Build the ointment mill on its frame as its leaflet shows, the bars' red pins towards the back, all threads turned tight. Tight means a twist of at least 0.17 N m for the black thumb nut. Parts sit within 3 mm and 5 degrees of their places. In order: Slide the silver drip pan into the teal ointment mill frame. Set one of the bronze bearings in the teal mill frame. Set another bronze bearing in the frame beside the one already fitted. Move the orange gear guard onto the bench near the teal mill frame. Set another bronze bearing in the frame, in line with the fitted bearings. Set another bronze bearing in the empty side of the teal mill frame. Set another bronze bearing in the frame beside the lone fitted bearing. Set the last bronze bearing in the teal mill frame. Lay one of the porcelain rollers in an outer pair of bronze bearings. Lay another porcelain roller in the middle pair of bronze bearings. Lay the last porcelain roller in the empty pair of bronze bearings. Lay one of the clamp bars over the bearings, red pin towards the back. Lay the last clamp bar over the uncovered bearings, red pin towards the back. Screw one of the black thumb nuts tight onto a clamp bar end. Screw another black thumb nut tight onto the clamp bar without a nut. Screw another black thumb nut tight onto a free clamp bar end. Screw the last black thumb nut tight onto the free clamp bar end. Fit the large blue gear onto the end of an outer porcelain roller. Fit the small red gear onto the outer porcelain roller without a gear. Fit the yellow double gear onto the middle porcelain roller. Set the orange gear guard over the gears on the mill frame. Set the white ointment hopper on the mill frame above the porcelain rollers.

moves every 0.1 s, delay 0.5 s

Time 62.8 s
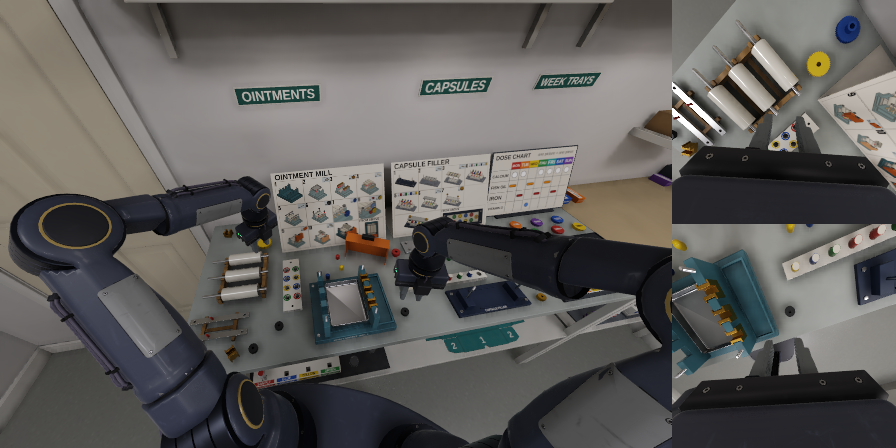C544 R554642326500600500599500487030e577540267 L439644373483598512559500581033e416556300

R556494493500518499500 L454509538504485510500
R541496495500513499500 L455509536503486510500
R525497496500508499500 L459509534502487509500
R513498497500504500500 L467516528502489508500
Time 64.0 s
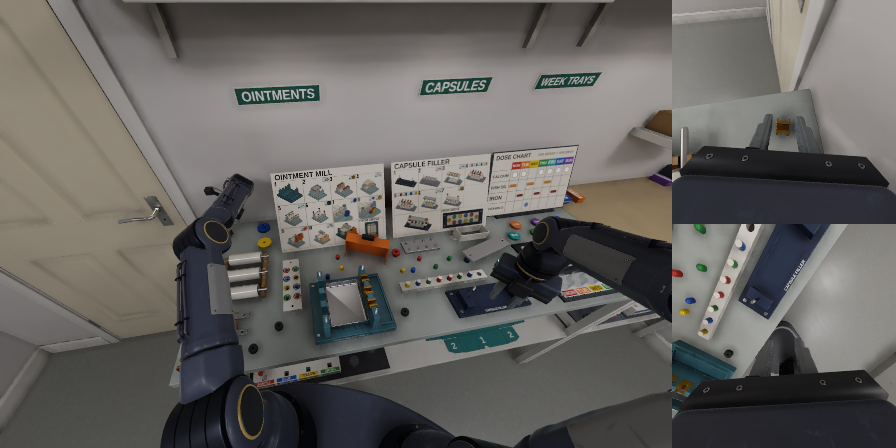C544 R605636321500600500576500435030e586540254 L388664415444583503507500600033e427599336

L501501498500499500500
L501505498
L502510498500499499500
L501513498
L501513498
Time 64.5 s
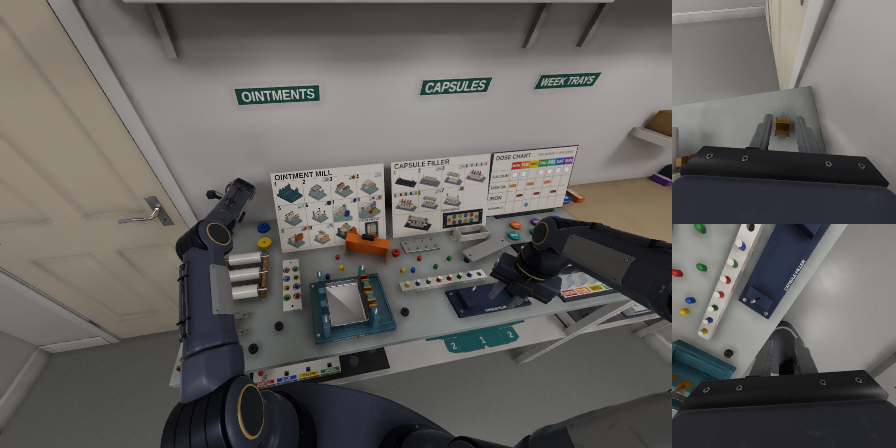C544 R605636321500600500576500435030e586540255 L388667416444583504507500600033e427601337

L500508499
L500505499
hold
hold
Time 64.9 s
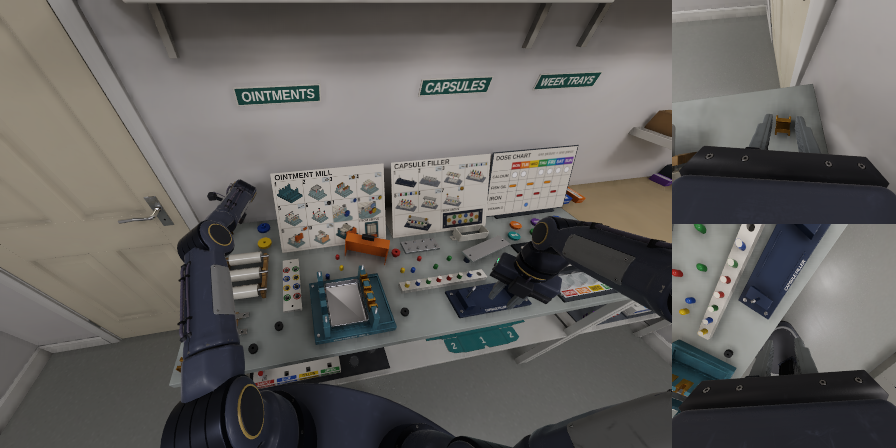C544 R605636321500600500576500435030e586540255 L389670415445583503505500600033e427603337

L500499498500500500468
hold
hold
hold
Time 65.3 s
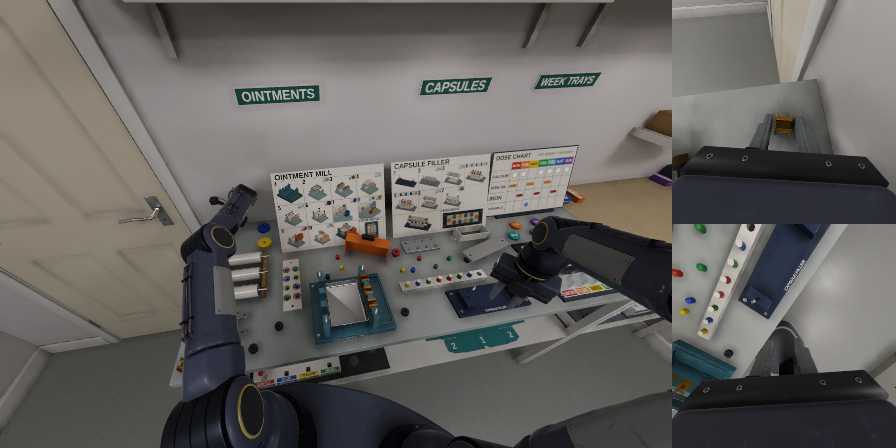C544 R605636321500600500576500435030e586540255 L389673415445583503505500600033e427605337

hold
hold
hold
hold
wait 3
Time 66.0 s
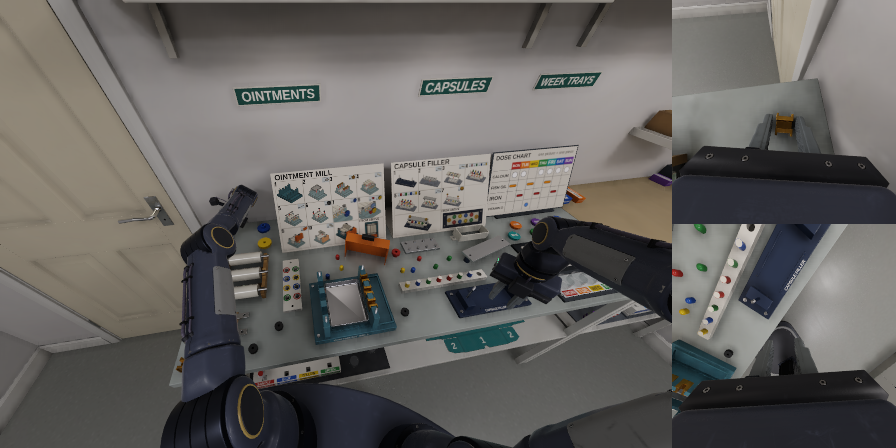C544 R605636321500600500576500435030e586540255 L389674415445583503505500600032e427605337

hold
L501498498
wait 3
L500491499e498499499
L501480499e498493497
L501465498
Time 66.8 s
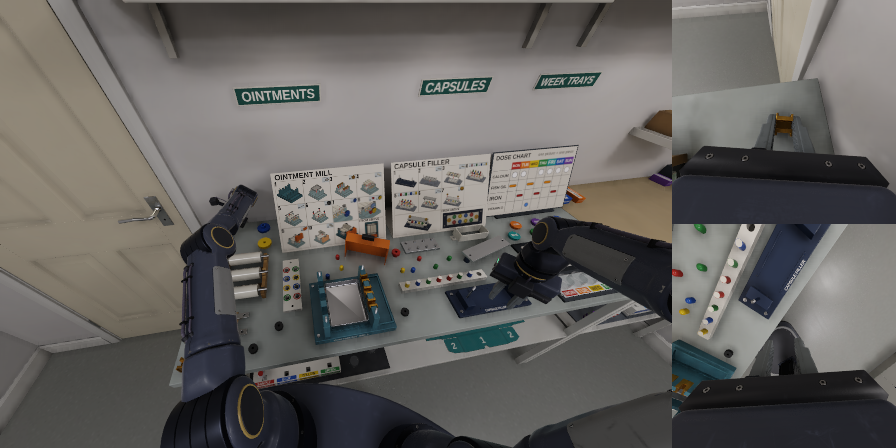C544 R605636321500600500576500435030e586540255 L389674415445583503505500600023e427605337

L504455496500501500500
L512455490501505500500
L522463483500509500500
L533476476500512500500
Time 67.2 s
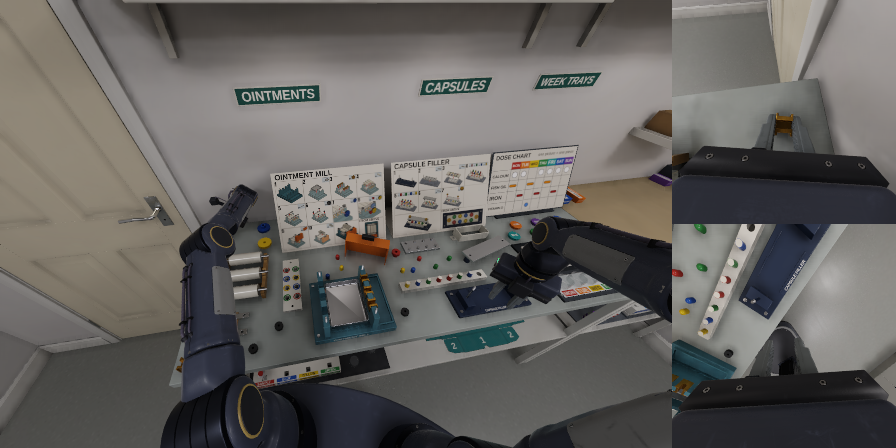C544 R605637321500600500576500435030e586540255 L389673415445583503505500600023e427605337

L541486472500515500500e492457472
L545490468500517500500e494461471
L548491466500518500500e498464472
L549491465499518500500e501469474
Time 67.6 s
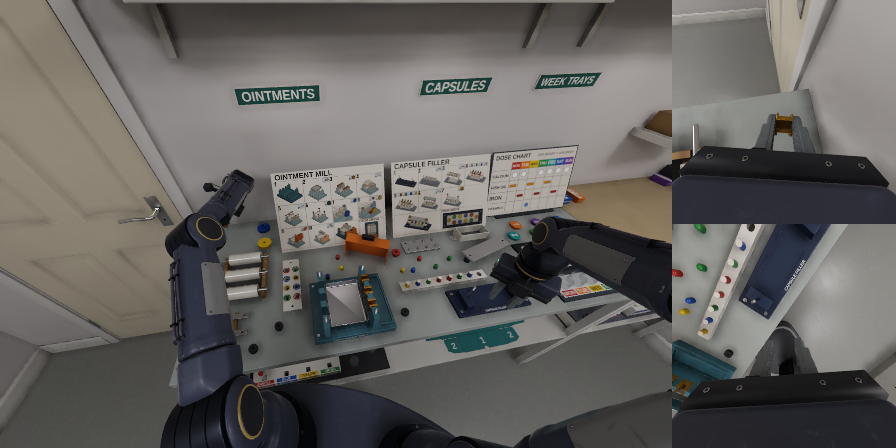C544 R605637321500600500576500435030e586540254 L391656413445583505509499600023e425591333

L550492465499519500500e503473475
L549492467500518499500e504477477
L550491466500518499500e505479478
L549491466499518500500
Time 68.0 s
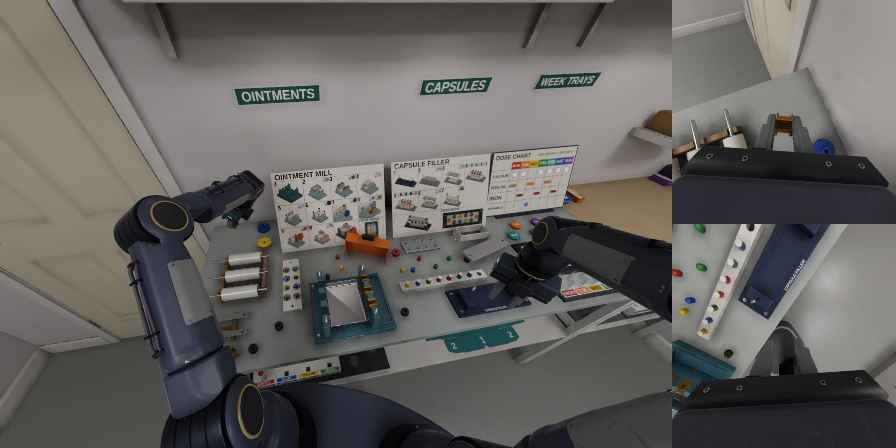C544 R605636321500600499576500435030e586540255 L410647400447583520534499594023e421567317

L549492466499519500500
L550492466500519500500
L551493465500519500500
L551495466500518500500
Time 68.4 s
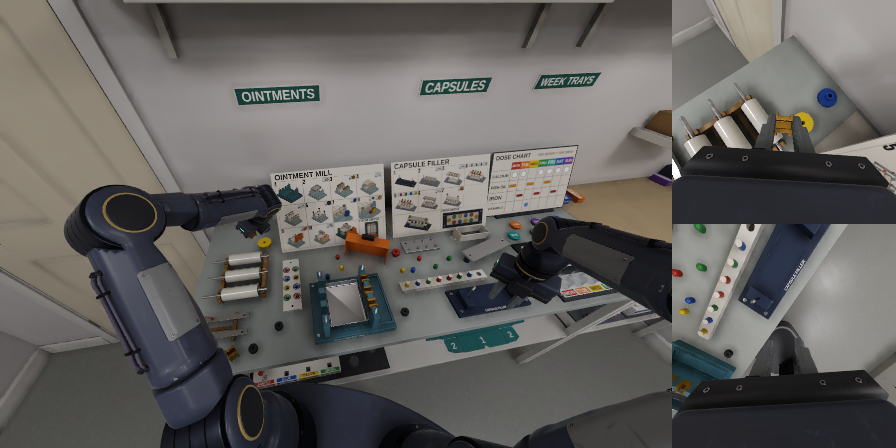C544 R605637321500600500576500435030e586540255 L429644387454583532556499583023e422558309

L551497466499518499500e506495495
L550498465499519499500e506497499
L550500465500519500500
L547504467500517500500
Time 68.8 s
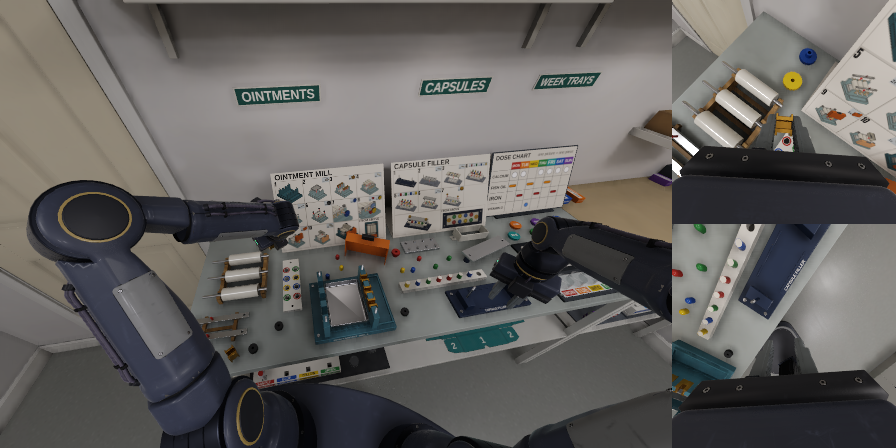C544 R605637321500600500576500435030e586540255 L451641372464583544577500564023e426550300

L543509470500516500500
L527515481500510499500
L510522492499504499500
L501517498
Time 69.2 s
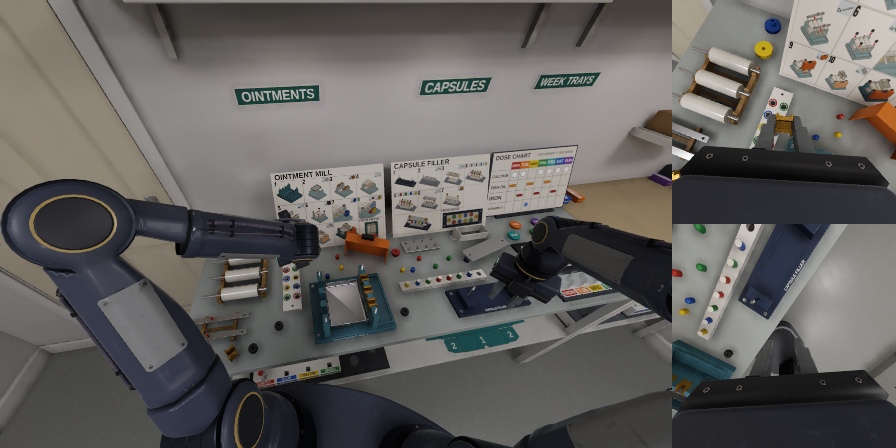C544 R605637321500600500576500435030e586540255 L473639357478583551592500540023e429547296

L500506499500500500500
L499500499
R500499499
hold
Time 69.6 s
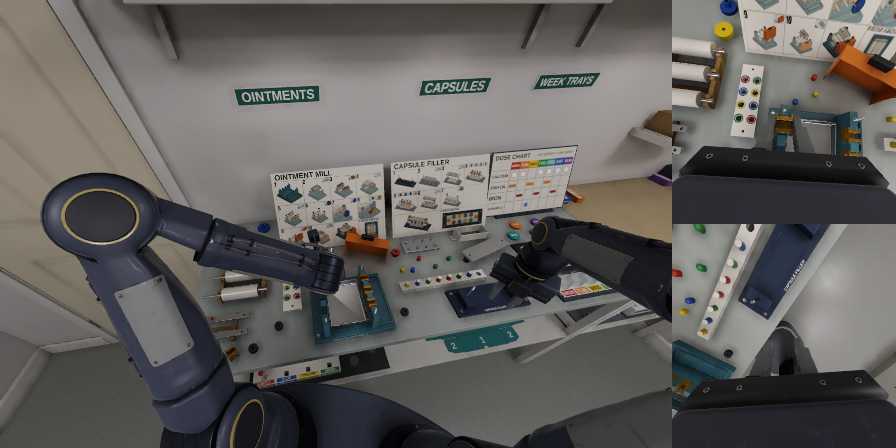C544 R605637321500600500576500435030e586540256 L490644345489582556598500519023e435548302

hold
hold
L500499499
hold
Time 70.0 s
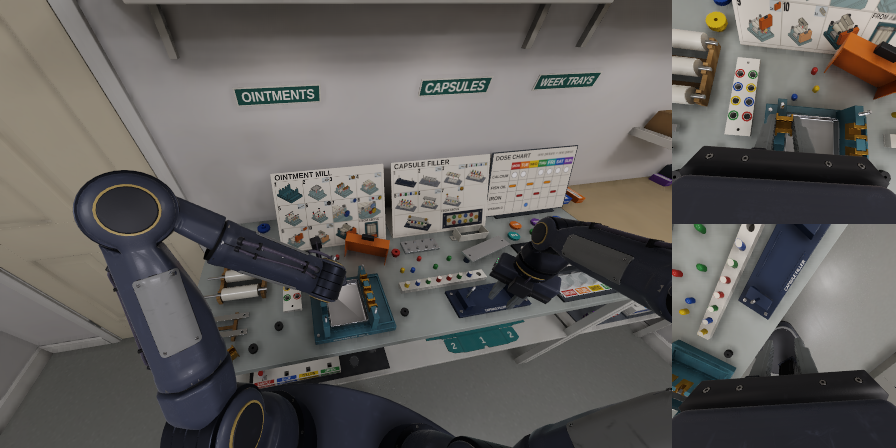C544 R605637321500600500576500435030e586540255 L491648345490583555598500518023e437550306

L499499500
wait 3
L499500499
hold
L499501498
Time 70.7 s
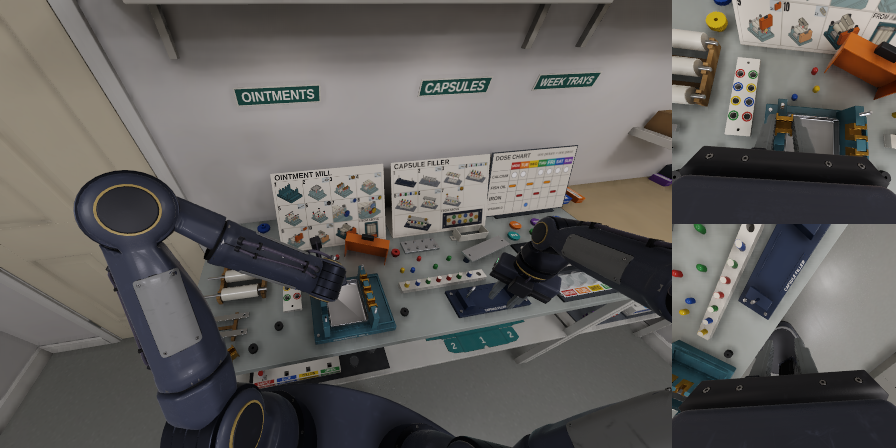C544 R605637321500600500576500435030e586540255 L491648345490583555598500518023e437550306

L498502498
L498503498
L498504498
L499504498
L500504499
L500504499
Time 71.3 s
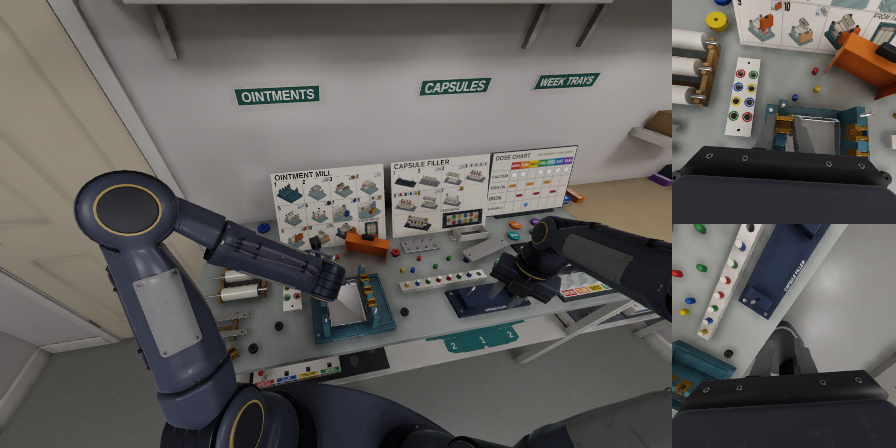C544 R605637321500600500576500435030e586540255 L491649345490583555598500518023e437550306

L499505499
L499505499
L499505499
L500504499
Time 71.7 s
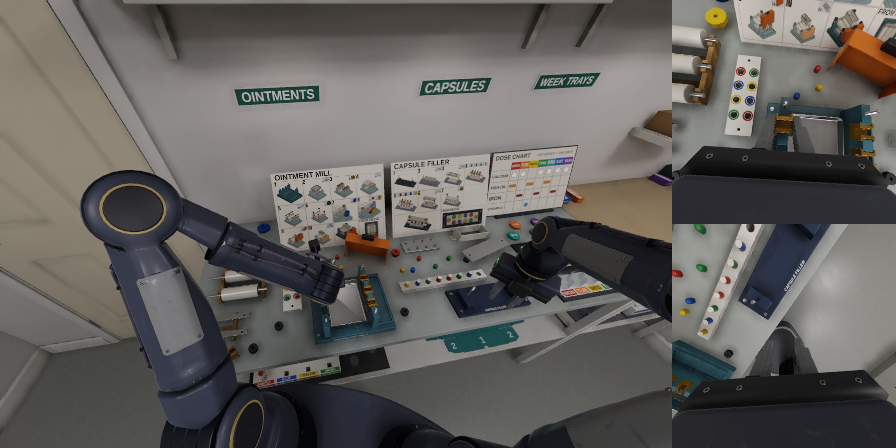C544 R605637321500600500576500435030e586540255 L490651345490583555598500518023e437551308

L500504499
L500504499
L499504499
L499505499
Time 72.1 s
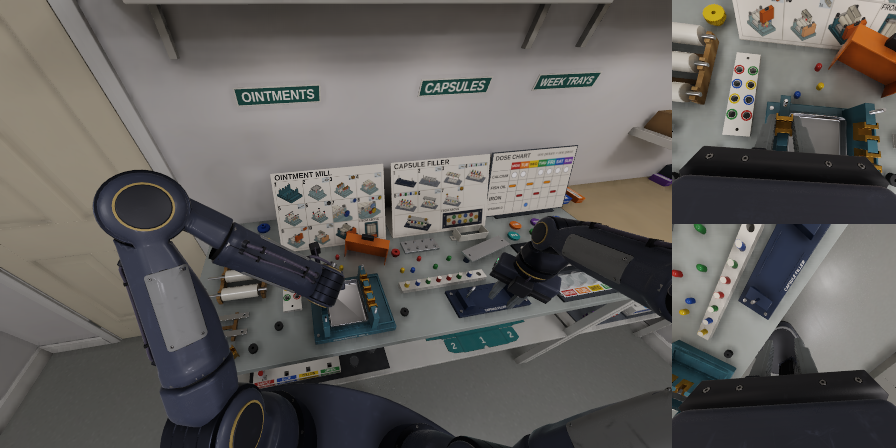C544 R605637321500600500576500435030e586540255 L490653345490583555598500518023e438552309

L499505499
L500503499
L500502499
hold
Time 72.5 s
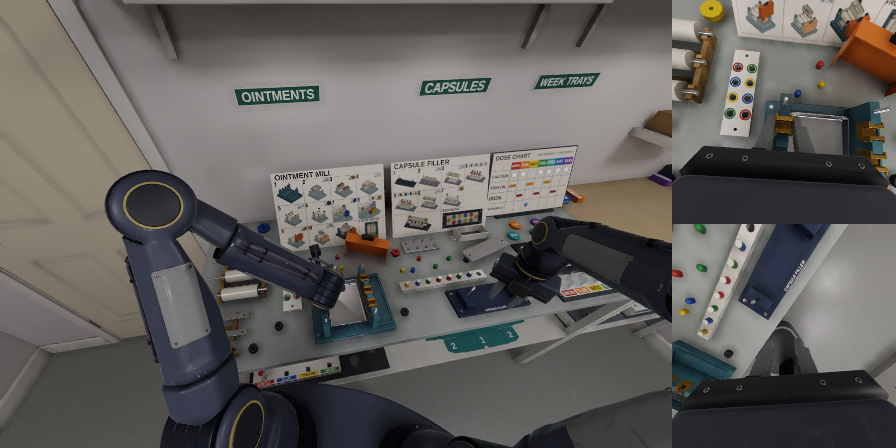C544 R605637321500600500576500435030e586540255 L490656345490583555598500518023e439553312

L499501499
hold
hold
L499499499
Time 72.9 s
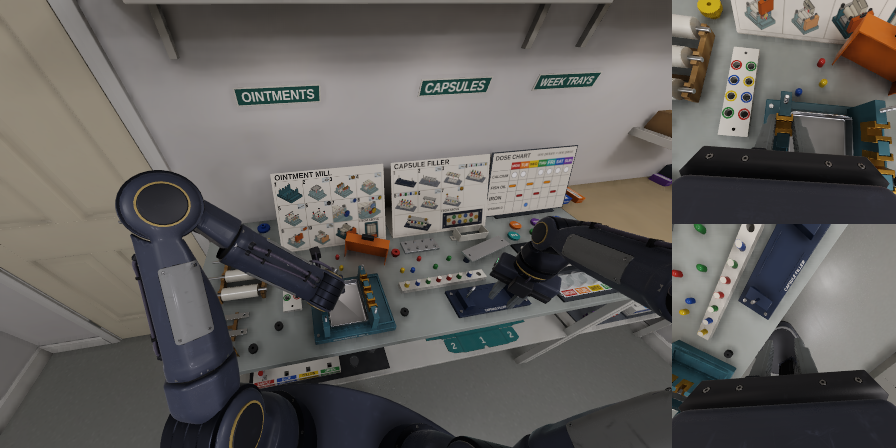C544 R605637321500600500576500435030e586540255 L490657345490583555598500518023e440554313

hold
hold
L500499499
L500499499500500500510
L500499499500500500507
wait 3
L499500499
hold
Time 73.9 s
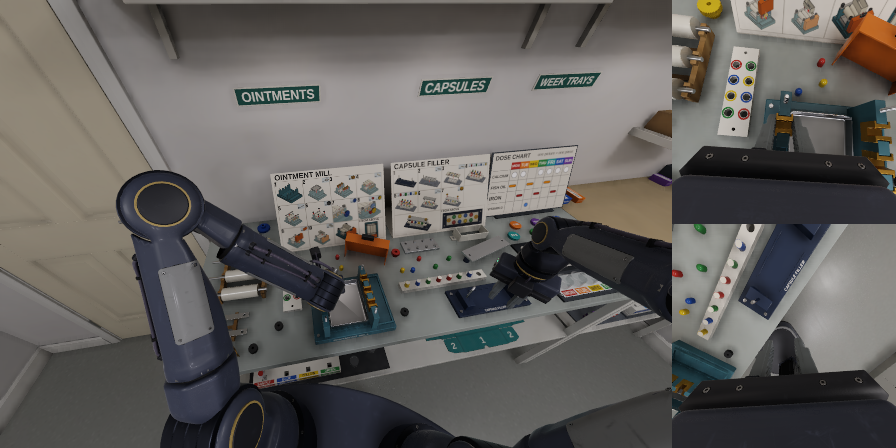C544 R605637321500600500576500435030e586540255 L490657345490583555598500518023e440554313

hold
hold
hold
L500490499501501500500
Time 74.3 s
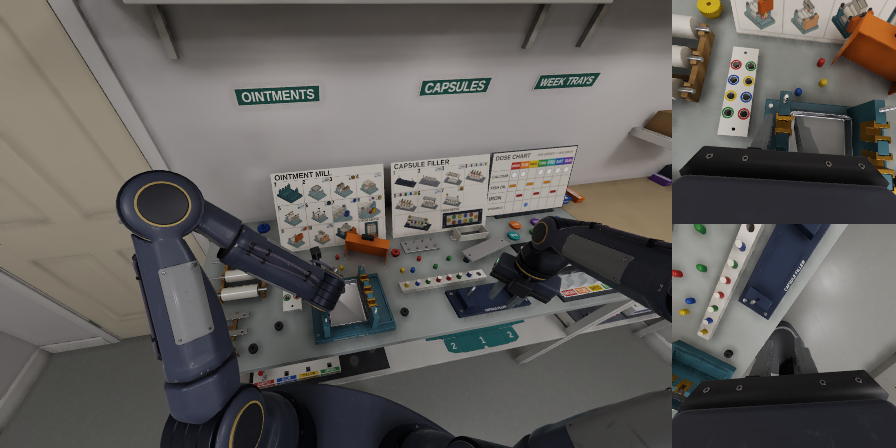C544 R605637321500600500576500435030e586540255 L490657345490583555598500518030e440554313

L500480499
L499470498
L499467498
L500477499
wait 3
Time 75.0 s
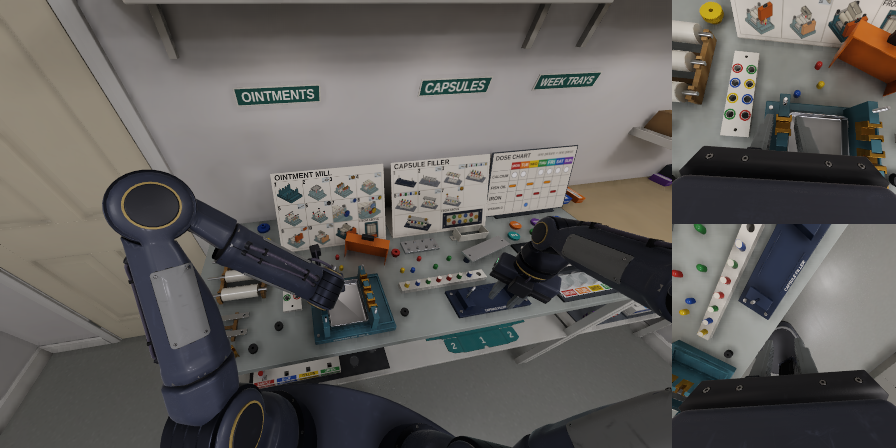C544 R605637321500600500576500435030e586540255 L490653345490583556599500517030e438552309

hold
hold
hold
B501499504
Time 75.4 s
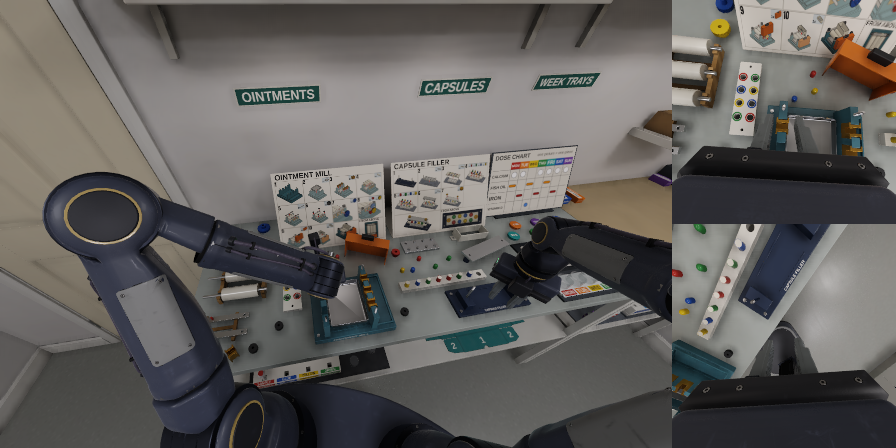C544 R605637321500600500576500435030e586540256 L490644345491583556599500517030e436547301

B503495516
B505491533
B508487549
B510484559
B511482565
B511482564
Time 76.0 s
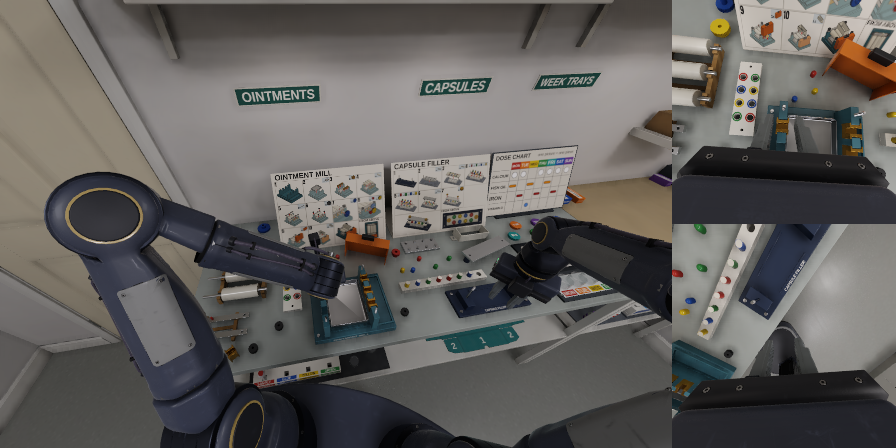C544 R605637321500600500576500435030e586540257 L491644345491582556599500517030e436547301

B511483560
B509486551
B506490536
B503495519
